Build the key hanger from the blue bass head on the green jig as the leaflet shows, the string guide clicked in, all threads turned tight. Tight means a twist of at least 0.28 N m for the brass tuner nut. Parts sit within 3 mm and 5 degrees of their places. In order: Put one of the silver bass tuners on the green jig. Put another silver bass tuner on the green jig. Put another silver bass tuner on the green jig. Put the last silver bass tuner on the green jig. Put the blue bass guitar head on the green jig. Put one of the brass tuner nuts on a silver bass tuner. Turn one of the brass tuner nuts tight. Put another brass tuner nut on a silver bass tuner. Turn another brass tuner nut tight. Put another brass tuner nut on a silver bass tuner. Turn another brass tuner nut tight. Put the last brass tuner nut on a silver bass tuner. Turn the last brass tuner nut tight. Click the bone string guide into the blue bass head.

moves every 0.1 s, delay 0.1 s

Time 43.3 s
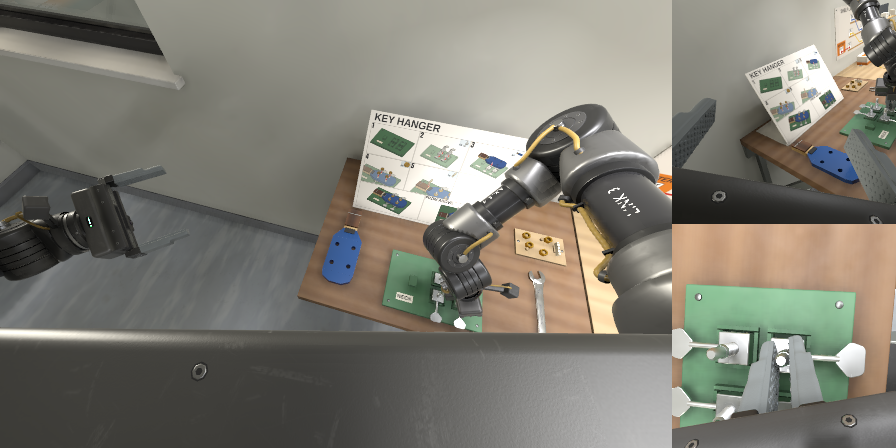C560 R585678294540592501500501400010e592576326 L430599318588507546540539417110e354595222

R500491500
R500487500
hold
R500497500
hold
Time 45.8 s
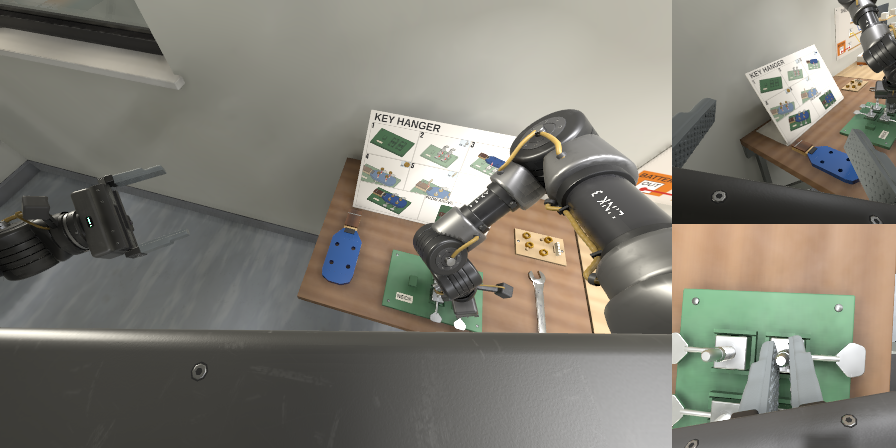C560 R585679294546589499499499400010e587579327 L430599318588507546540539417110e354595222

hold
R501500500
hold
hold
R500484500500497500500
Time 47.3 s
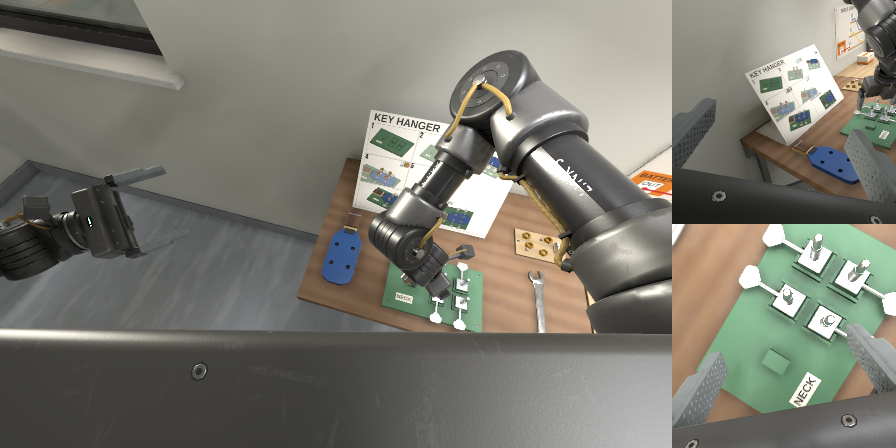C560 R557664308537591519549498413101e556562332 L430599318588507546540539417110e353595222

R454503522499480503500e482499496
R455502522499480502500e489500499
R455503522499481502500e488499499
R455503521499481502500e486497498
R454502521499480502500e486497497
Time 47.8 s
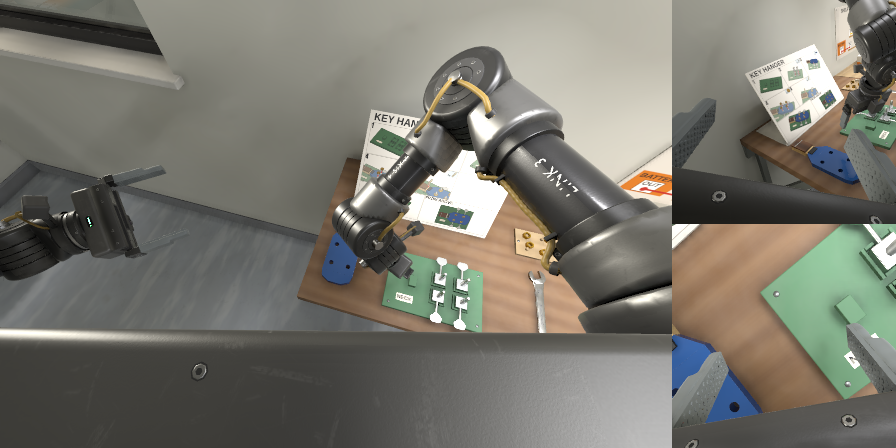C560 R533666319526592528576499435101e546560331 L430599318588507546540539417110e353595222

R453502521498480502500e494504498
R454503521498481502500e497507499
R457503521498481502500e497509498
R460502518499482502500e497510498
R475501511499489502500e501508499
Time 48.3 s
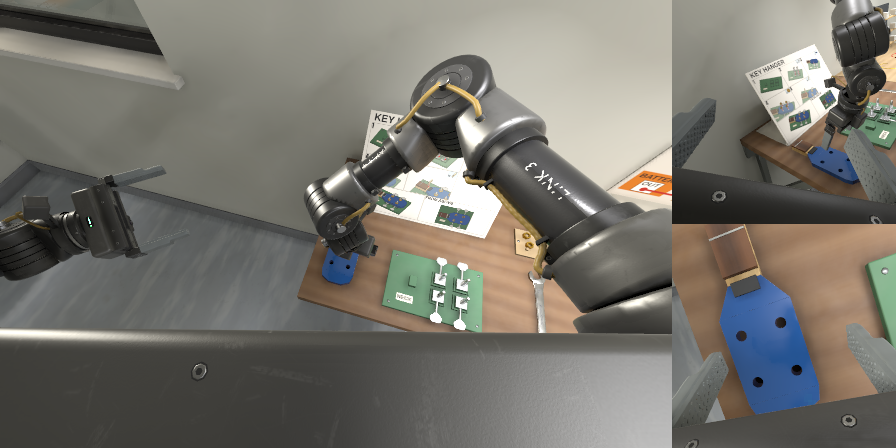C560 R510667329513594532594499465101e541562329 L430599318588507546540539417110e354595222

R490501504500496501500
hold
hold
hold
hold
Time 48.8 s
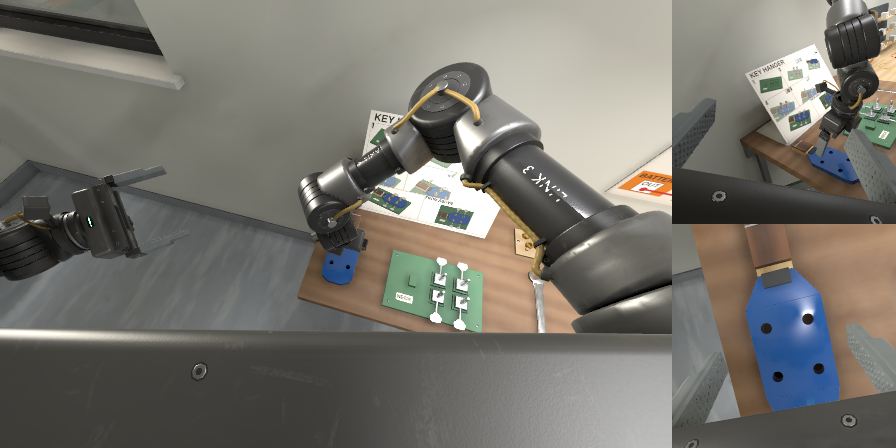C560 R505668331510594532596500472101e541564329 L430599318588507546540539417110e354595222

R502514502e505514499
R503529504500499500500e512532497
R504535504e513540494
R503532503e512536493
R501527501e508529493
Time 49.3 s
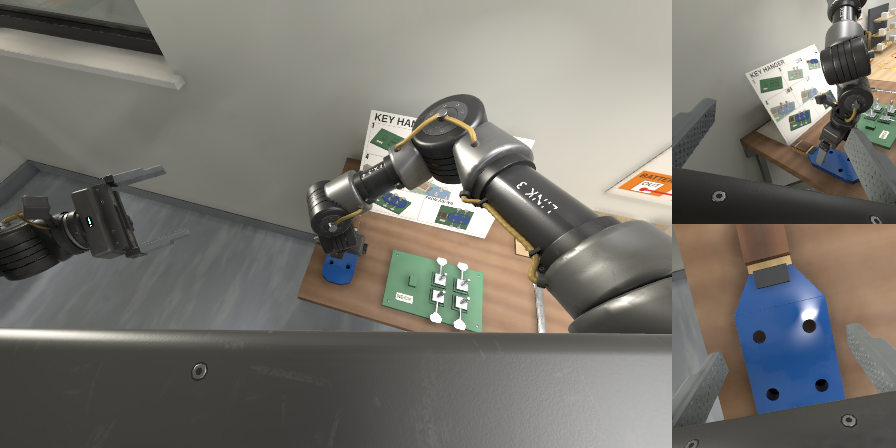C560 R506679333510594532596500472101e545574328 L430599318588507546540539417110e354595222

R500523499e506525493
R500513499e504515495
hold
hold
R500500500500500500460
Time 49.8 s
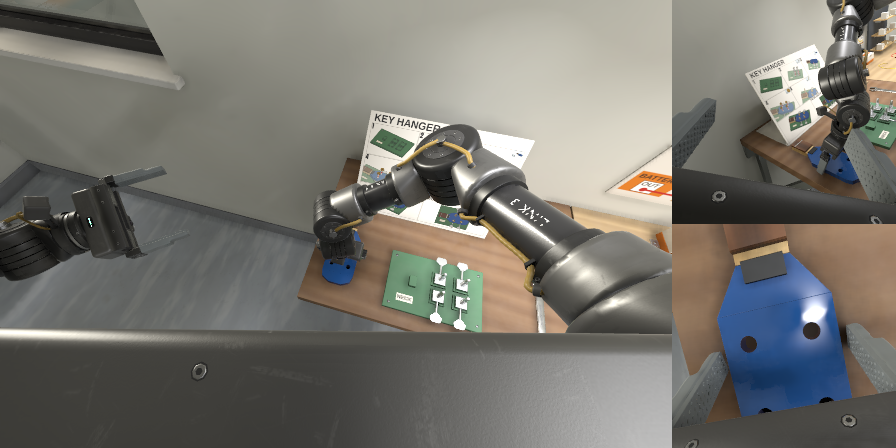C560 R507687333510594532596500472101e547584325 L430599318588507546540539417110e354595222

R500500500500500500460
R500500500500500500460
R500500500500500500460
R500500500500500500490
R500500500500500500490
R500500500500500500490
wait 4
R500484500500497500500
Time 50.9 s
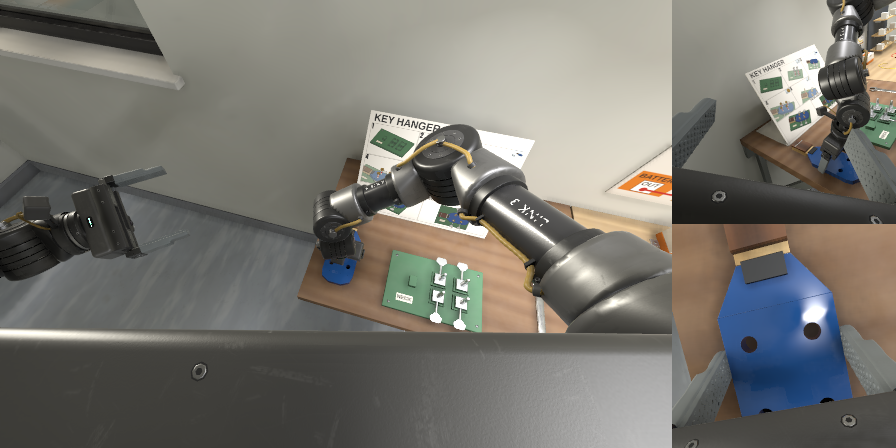C560 R506687333509594532596500472090e547585325 L430599318588507546540539417110e354595222

R500467500500494500500
R501455500500491500500
R505454498500489500500
R514464494500485500500
R522477491500482500500
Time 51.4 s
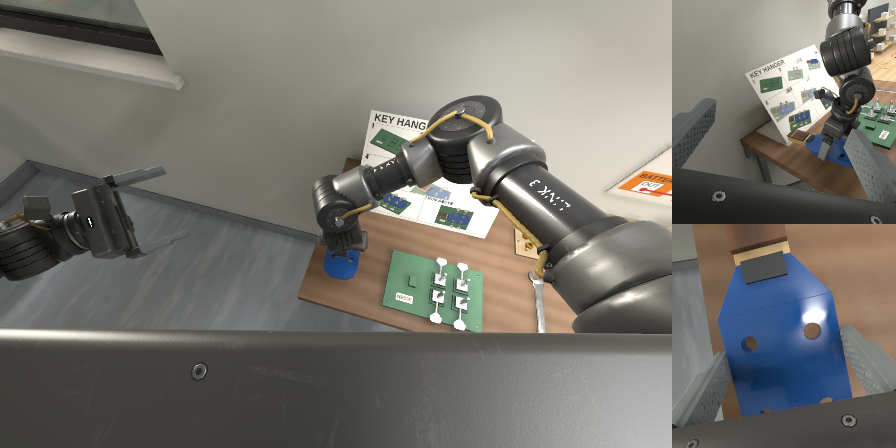C560 R507671332505594533599500484090e551573329 L430599318588507546540539417110e354595222

R529490488500480500500
R532497487500480500500e540492503
R533500486500481500500
R533501486500480500500
R532501485500480500500
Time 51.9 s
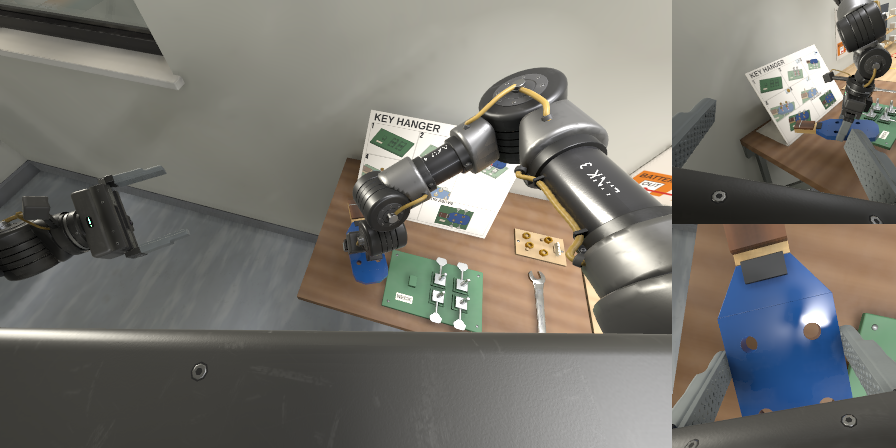C560 R521665327494594533598500518090e570567332 L430599318588507546540539417110e354595222

R533501485500480500500
R533501485500480500500
R533501485500480500500
R532501485500480500500
R533501485500480500500e568511462
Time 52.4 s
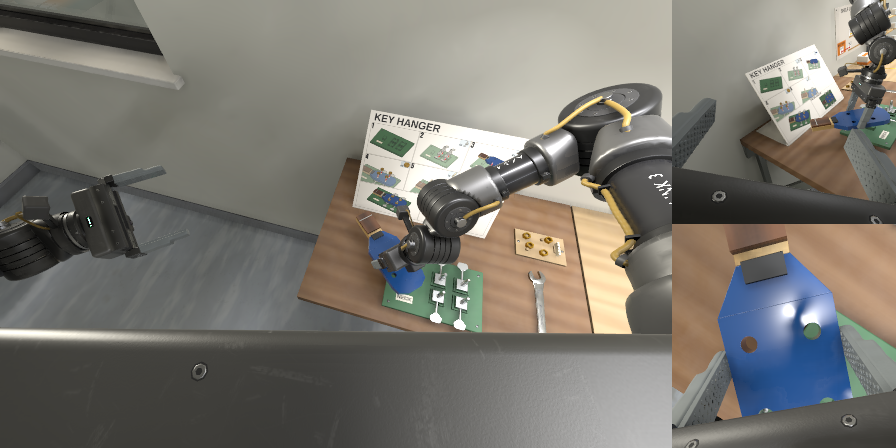C560 R537666319483594529586500552090e599569325 L430599318588507546540539417110e354595222

R533500485500480501500e565509456
R534501484500480501500e558504455
R533501485500480500500
R533501485500480500500
R532501485500480500500
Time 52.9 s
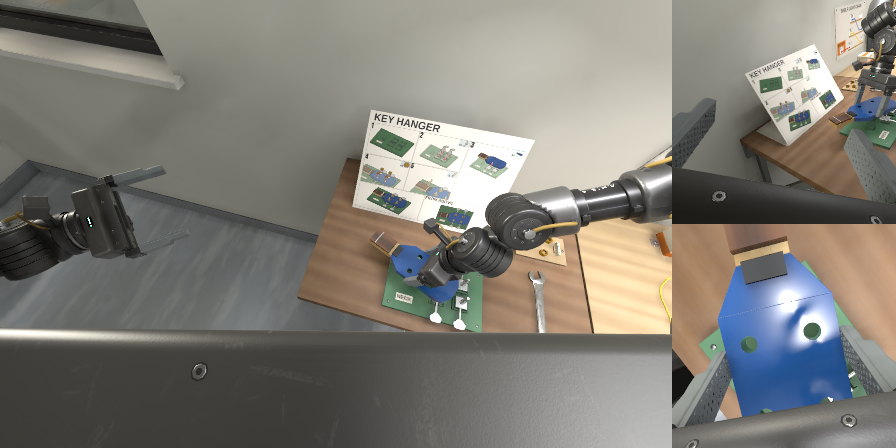C560 R554666312474594521562500578090e629571305 L430599318588507546540539417110e353595222

R532501484500480500500
R533501484500480500500
R531500486500482500500
R519500491500488500500
R507500497
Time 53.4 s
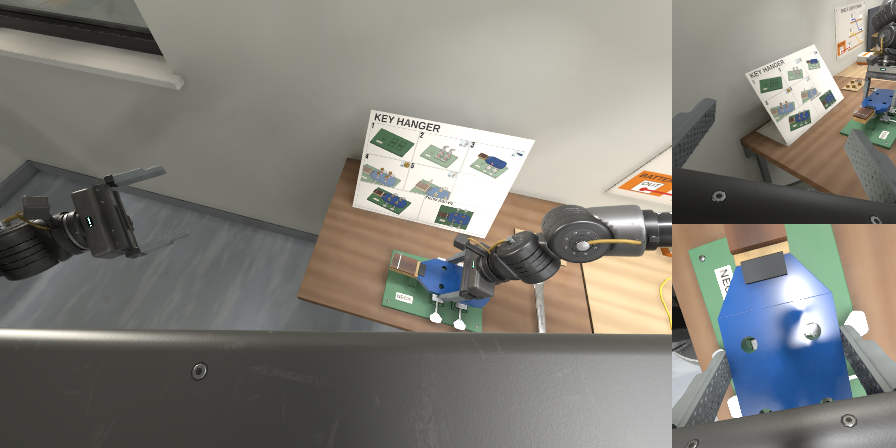C560 R571667304468594510531500595090e646567287 L430599318588507546540539417110e353595222

hold
hold
hold
R500503500
R500507500
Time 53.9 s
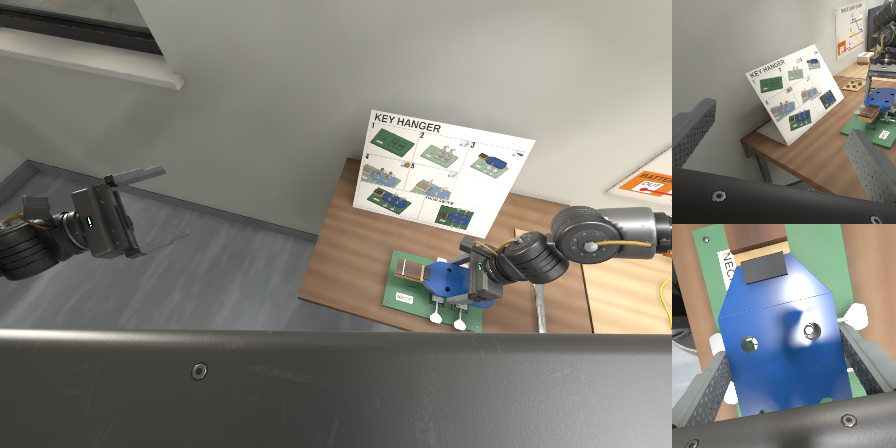C560 R573667303468594509527500596090e647566285 L430599318588507546540539417110e354595222

R500509500
R500509500
R500509500
R500509499
R500506499
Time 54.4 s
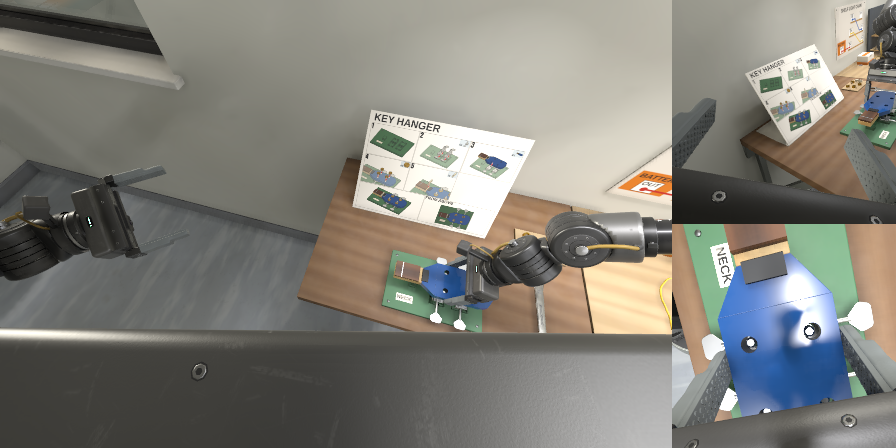C560 R573671303468594509527500596090e646569286 L430599318588507546540539417110e354595222

R500502500
hold
hold
hold
R500505500
R500511500
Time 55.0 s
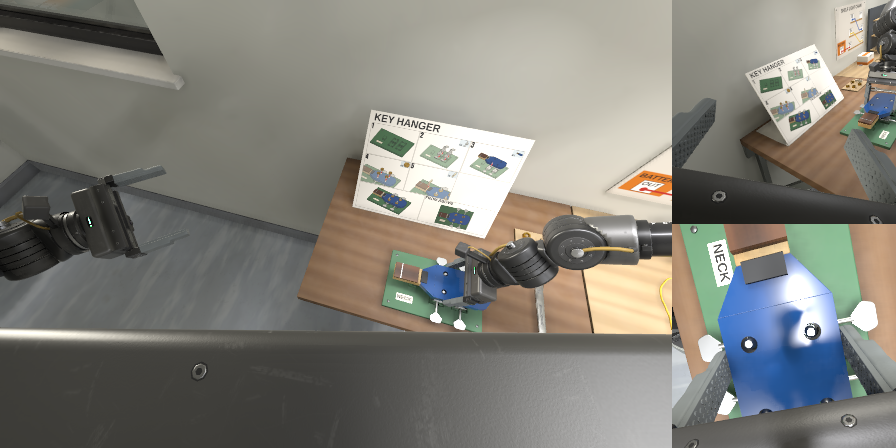C560 R573673303468594509527500596090e645570286 L430599318588507546540539417110e354595222

R500514500
R500512500
R500510499
R500507500
R500504500
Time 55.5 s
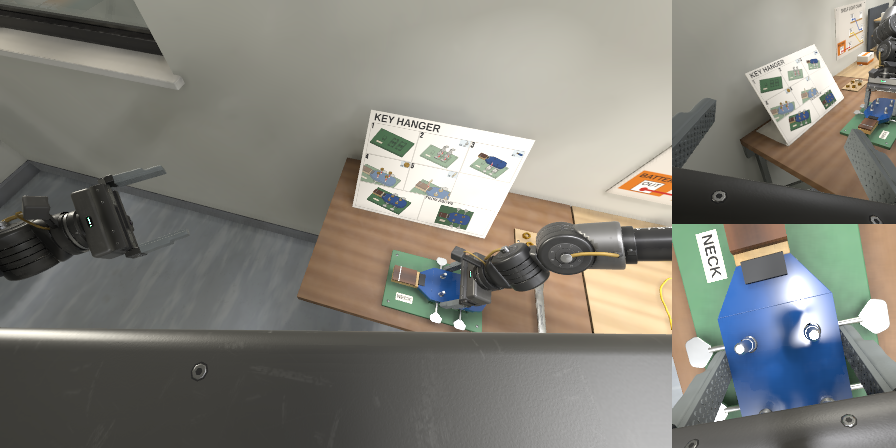C560 R573679303468594509527500596090e644574286 L430599318588507546540539417110e354595222

hold
hold
hold
R501502499500501500512
hold
hold
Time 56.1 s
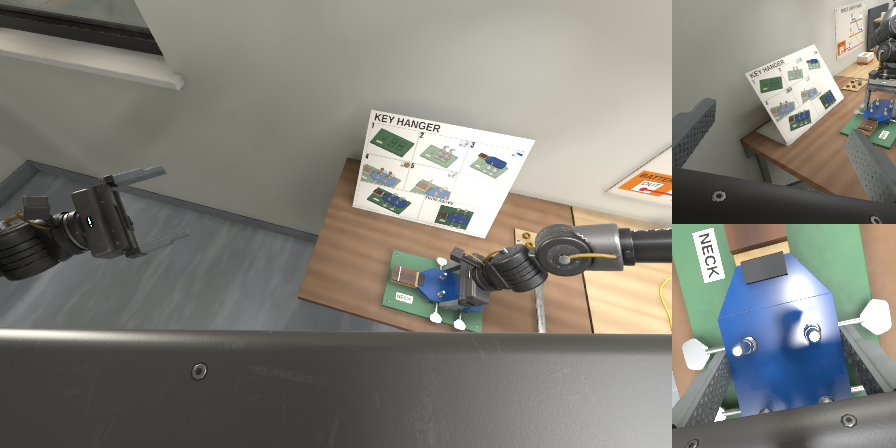C560 R573680303468594510528500596092e644575286 L430599318588507546540539417110e354595222

hold
hold
hold
R500485501500502500500
R502470501499505500460
R510463504499508499460
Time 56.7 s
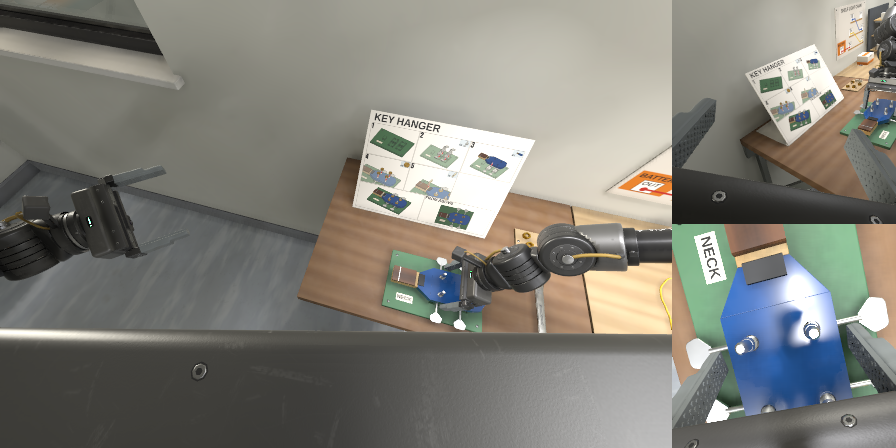C560 R573676303468594510530500595102e644574286 L430599318588507546540539417110e354595222

R521466507499509497460
R535477512499509496500
R547490515498508495500
R553498516497508494500e510483484
R554500516497507494500
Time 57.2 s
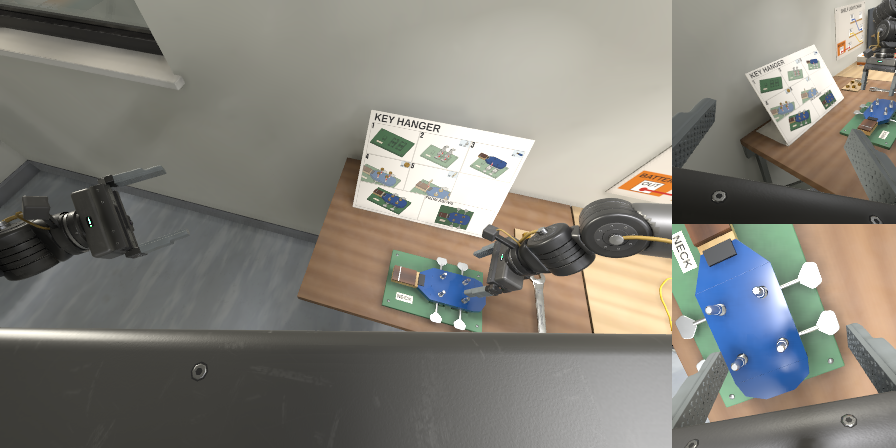C560 R589665309475596512544500590096e652563277 L430599318588507546540539417110e354595222

R553501517497507494460
R553501516496507494460
R552500516496507494465
R552500516497507494500
R553500517497507494500
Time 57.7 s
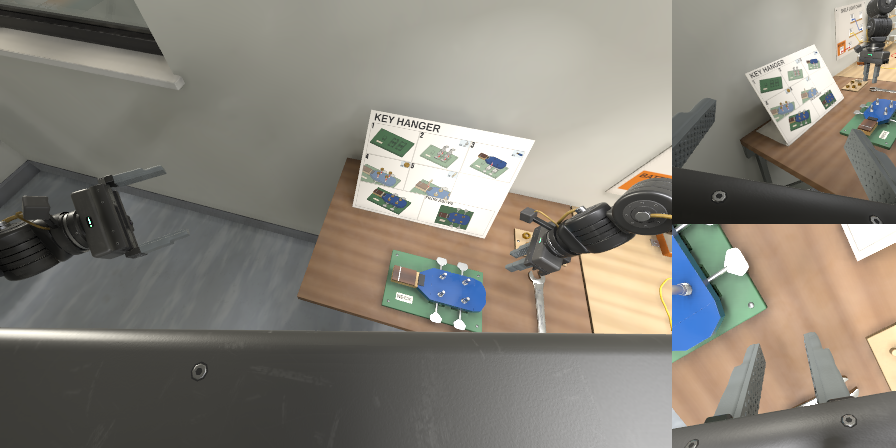C560 R616665317486599509555500584028e654558272 L430599318588507546540539417110e354595222

R553500516496507495500
R552500515496507495500
R552501515496507495500e495498513
R551502516496507494500e492499519
R548505515496507495500e490503521
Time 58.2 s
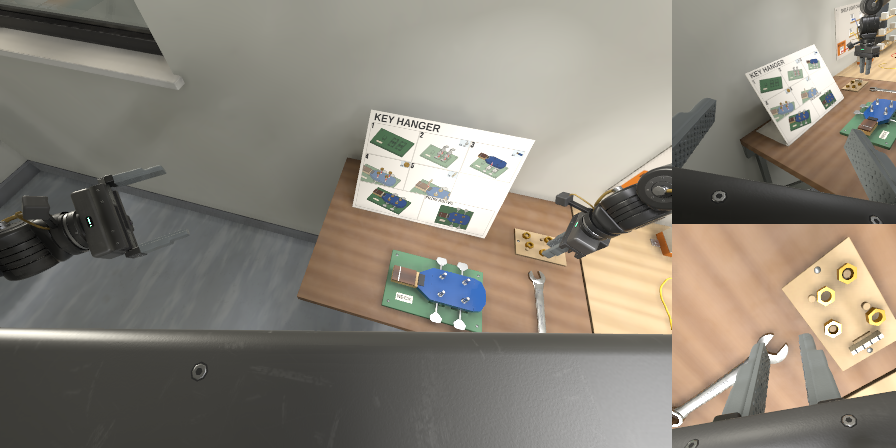C560 R644665325495600503565501576026e653557274 L430599318588507546540539417110e354595222

R534516510497507496500e489509520
R519525505499507497500
R507519502
R502507500500502499500
hold
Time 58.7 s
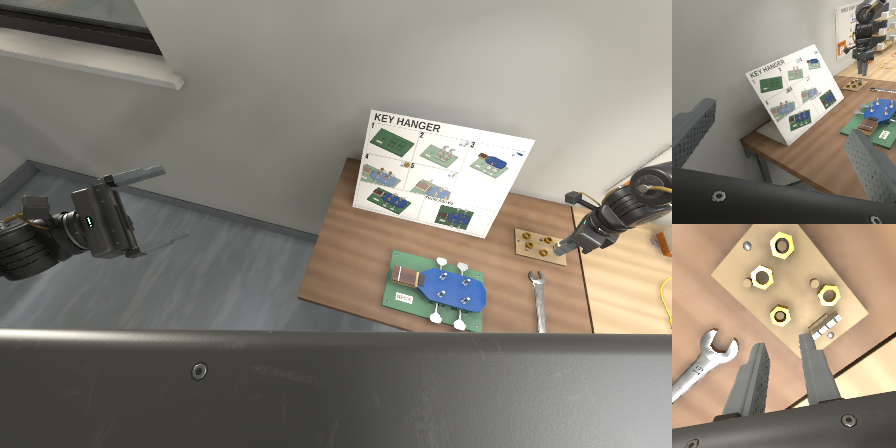C560 R656673329500600500573500569026e649561283 L430599318588507546540539417110e353595222

hold
hold
R496511503
R493522506500499501500
R493525506
